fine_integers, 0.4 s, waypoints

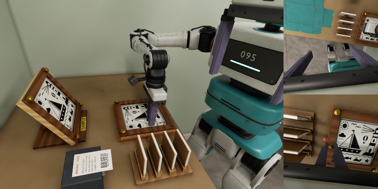R 392 -153 943, 1 0 -100, -29 -96 0, 19. L 358 105 1237, 0 0 -100, 0 -100 0, 128. Base. Camera 708 259 1391, -46 -71 -53, -85 52 5
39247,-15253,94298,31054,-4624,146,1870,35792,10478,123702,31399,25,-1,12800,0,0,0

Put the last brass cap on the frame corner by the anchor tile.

30921,-13089,93184,31056,-4637,-22,9,35785,10478,123714,31402,22,11,12800,-1,-1,-2
